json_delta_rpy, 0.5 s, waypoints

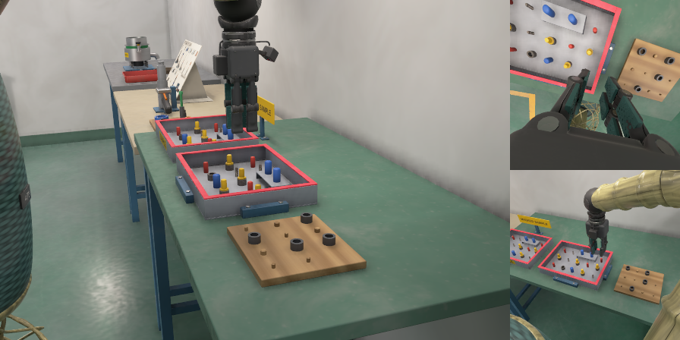R 603 79 192, 0 0 -100, 15 -99 0, 30. Camera 480 -945 428, 14 94 -31, 99 -15 -2

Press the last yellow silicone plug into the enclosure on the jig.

{"done": true}
